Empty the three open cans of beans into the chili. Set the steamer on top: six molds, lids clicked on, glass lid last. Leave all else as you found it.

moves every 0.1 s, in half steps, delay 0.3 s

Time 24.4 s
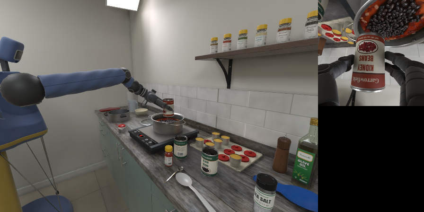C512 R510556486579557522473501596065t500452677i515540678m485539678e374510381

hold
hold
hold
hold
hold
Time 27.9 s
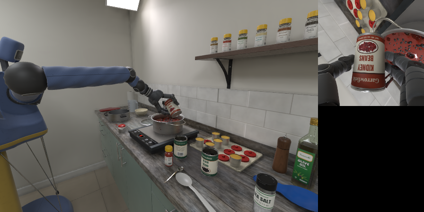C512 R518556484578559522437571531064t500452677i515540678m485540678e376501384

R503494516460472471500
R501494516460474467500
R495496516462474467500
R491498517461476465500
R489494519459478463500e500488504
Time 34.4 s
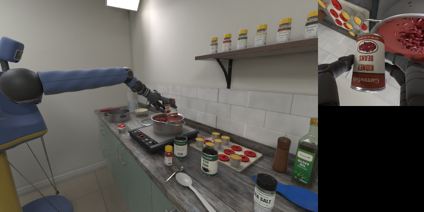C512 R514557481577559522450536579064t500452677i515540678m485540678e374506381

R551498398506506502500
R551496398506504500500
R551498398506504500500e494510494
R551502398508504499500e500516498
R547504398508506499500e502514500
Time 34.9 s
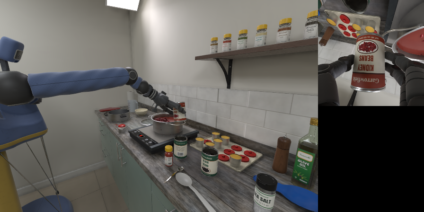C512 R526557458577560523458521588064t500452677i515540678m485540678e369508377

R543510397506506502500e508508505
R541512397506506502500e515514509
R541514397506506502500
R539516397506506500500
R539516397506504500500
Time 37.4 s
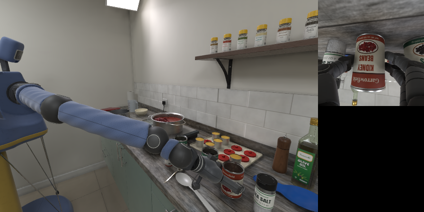C512 R563603371578557525469501595064t500452677i515540678m485540678e391531396

hold
hold
hold
hold
hold
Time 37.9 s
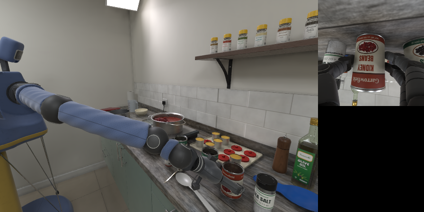C512 R563603371578557525469501595064t500452677i515540678m485539678e391531396

hold
R490496505502500500500t500534491i500474493m500474493
Rt500513498i500490498m500490498
Rt500499500i500501500m500501500
Rt500498500i500502500m500502500
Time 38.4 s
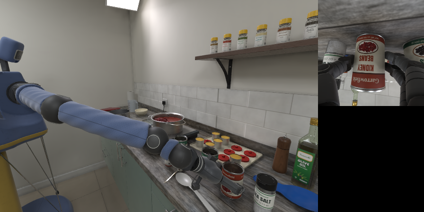C512 R563603371578557525469501595064t500452676i515540678m485539678e391531396

R488496503t500497500i500503500m500503500
Rt500497500i500503500m500503500
Rt500490500i500513500m500513500
Rt500493500i500511500m500512500
Rt500498500m500508500
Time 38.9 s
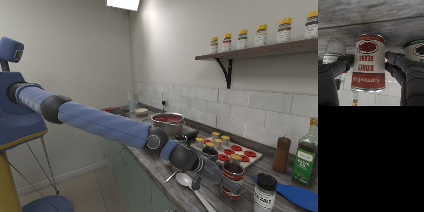C512 R563603370578557525469500595071t500449676i515543678m485543678e391532396

hold
hold
hold
hold
R490494505
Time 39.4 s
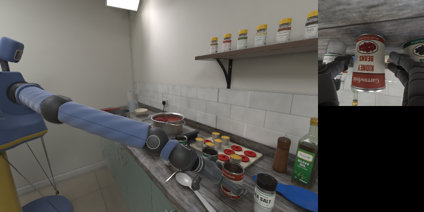C512 R563603370578557525469500595088t500443677i515554678m485554678e391532396

hold
R484488503
R480476499
R470460494
R464444495500500500500
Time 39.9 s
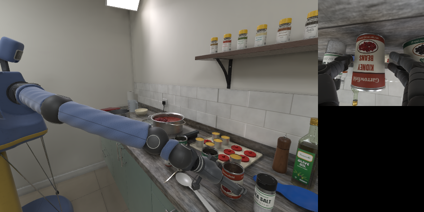C512 R563603371578557525469500595088t500443677i515554678m485554678e391531396

R455430489
R453422493e463470462
R452426505502504500500e457478463
R458438525502508500500e455476463
R461454549502512500500e462480469
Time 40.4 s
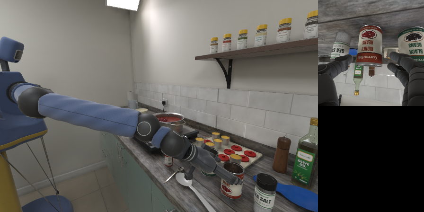C512 R555589368578557524470501595088t500444677i515554678m485554678e381522386

R463474571500514500500e464494472
R466484587500518500500e475504480
R469494594500520500500e487508489
R474498590500518500500e498504498
R479498576500516500500
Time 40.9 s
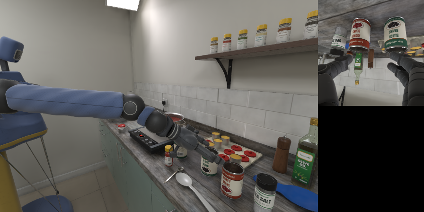C512 R544577379580557516480500598088t500444677i515554678m485554678e365514373

R484498555500510500500
R489498537500506500500
R493498519
hold
R498496502502500500500
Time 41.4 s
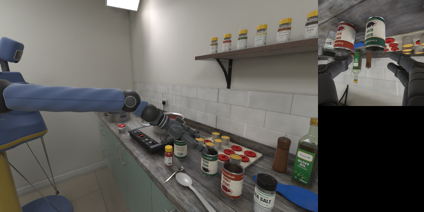C512 R539577398582557504495501600088t500444677i515554678m485554678e361514370

hold
R498496502500500500500
hold
hold
hold
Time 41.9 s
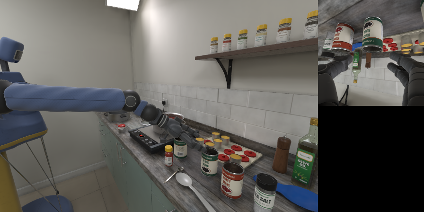C512 R539578399582557504496500600088t500444677i515554678m485554678e361514370

hold
hold
hold
hold
hold
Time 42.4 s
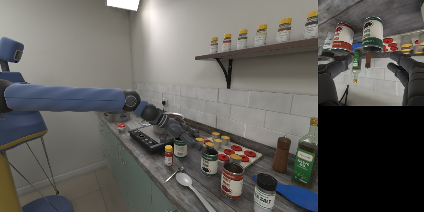C512 R539578399582557503496500600088t500444677i515554678m485554678e361514370

hold
hold
hold
hold
hold
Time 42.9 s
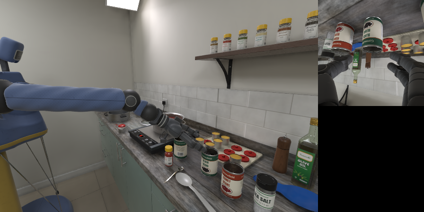C512 R539578399582557503496500600088t500444677i515554678m485554678e361514370

hold
hold
hold
hold
hold
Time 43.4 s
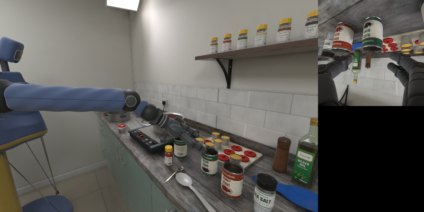C512 R539578399582557503496500600088t500444677i515554678m485554678e361514370

hold
hold
hold
hold
hold
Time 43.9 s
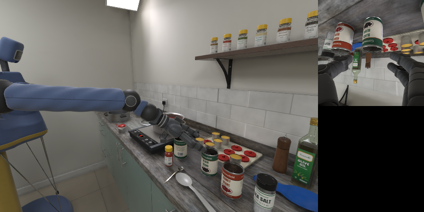C512 R539578399582557503496500600088t500444677i515554678m485554678e361514370

hold
hold
hold
hold
hold
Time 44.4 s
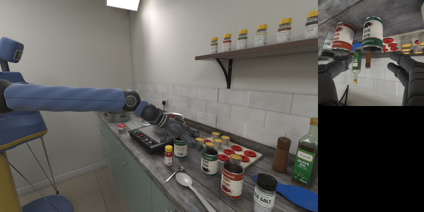C512 R539578399582557503496500600088t500444677i515554678m485554678e361514370

hold
hold
hold
hold
hold
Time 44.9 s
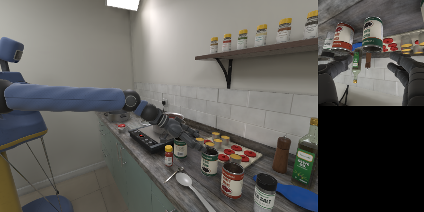C512 R539578399582557503496500600088t500444677i515554678m485554678e361514370

hold
hold
hold
hold
hold
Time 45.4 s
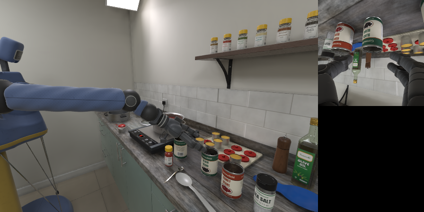C512 R539578399582557503496500600088t500444677i515554678m485554678e361514370

hold
hold
hold
hold
hold
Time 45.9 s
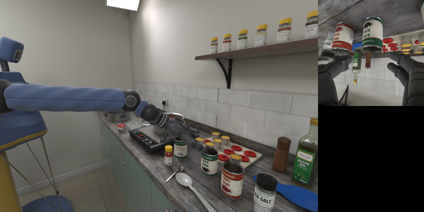C512 R539578399582557503496500600088t500444677i515554678m485554678e361514370

hold
hold
hold
hold
hold
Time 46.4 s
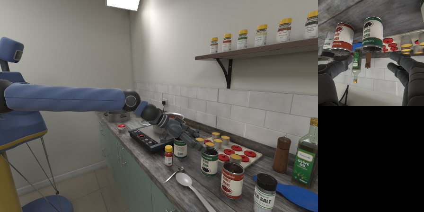C512 R539578399582557503496500600088t500444677i515554678m485554678e361514370

hold
hold
hold
R504510502
R514526503
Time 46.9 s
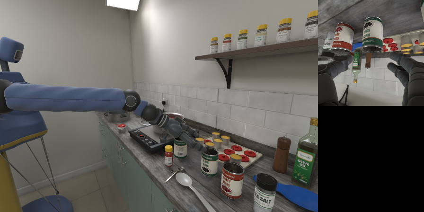C512 R539578399582557503496500600088t500444677i515554678m485554678e361514370

R526548506
R536566505
R540576505
R540572505e557538542
R532560506
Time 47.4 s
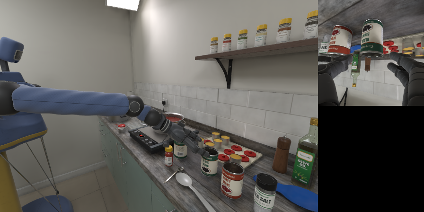C512 R543585400582557504496500600088t500444677i515554678m485554678e364515372

R524544504
R512528501
R506514502
hold
R498498500
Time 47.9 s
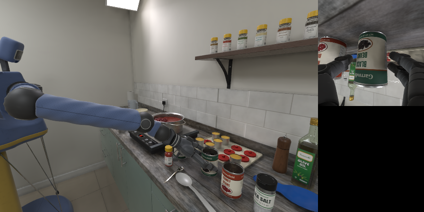C512 R552602400582557504496500600088t500444677i515554678m485554678e375522380

hold
hold
hold
hold
hold
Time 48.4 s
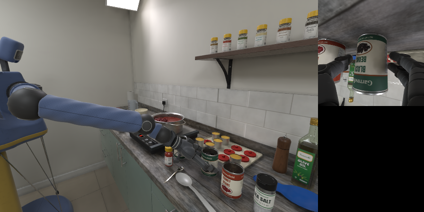C512 R553604401582557503496500600088t500444677i515554678m485554678e376523381

hold
Rt500502500i500498500m500499500
Rt500505500i500495500m500495500
Rt500505500
Rt500505500i500495500m500495500
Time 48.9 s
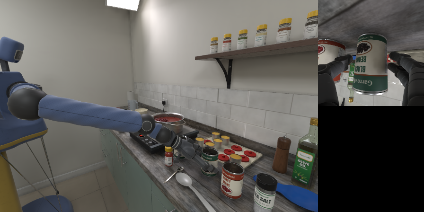C512 R553604401582557503496500600088t500444677i515554678m485554678e376523381

Rt500505500i500495500m500495500
Rt500505500i500495500m500495500
Rt500505500i500495500m500495500
Rt500505500i500499500m500495500
Rt500505500m500495500
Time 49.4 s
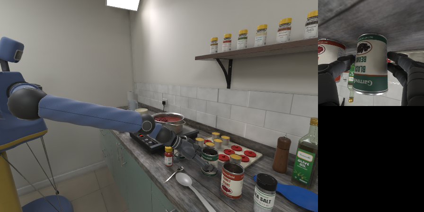C512 R553604401582557503496500600073t500451677i515547678m485547678e376523381

Rt500502500i500498500m500498500
Rt500517497i500485498m500487498
Rt500531491i500474494m500475494
Rt500540487i500468492m500469492
R498492500t500539487
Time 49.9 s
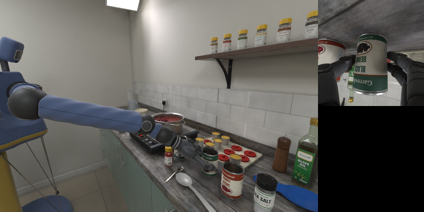C512 R553604401582557503496500600068t500455677i515546678m485544679e376523381

R498484502t500540487i500467492m500468492
R496464502500500500500
R496442500
R494416498
R496398500
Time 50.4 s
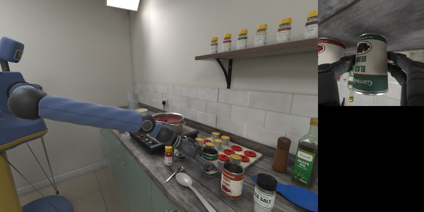C512 R553603401582557503496500600063t500457676i515544678m485542678e376522381

R495390508e502490502
R491396519e504488504
R484408535500498500500e500490502
R476424554500496500500e502488502
R465440577500494500500e500490500
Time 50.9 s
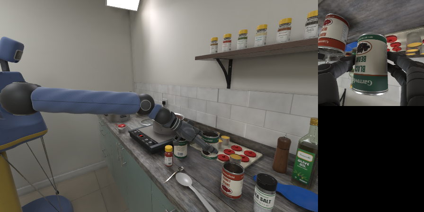C512 R553580402582557503496500600063t500457676i515544678m485542678e373517379

R458454593500492500500e496496498
R457462601500490500500
R457464601502490500500
R457466603502492500500
R457470603500492500500
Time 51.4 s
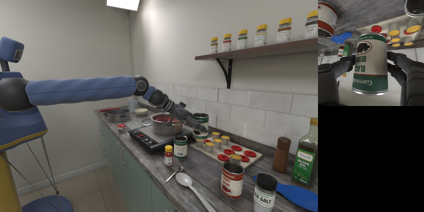C512 R545564420581558507491501600063t500457676i515544678m485542678e370513377

R459476607500490500500e517506513
R461482607500490500500e523514516
R464488611502492500500e525508520
R466492611502492500500e530504524
R464492611500490500500e532508526
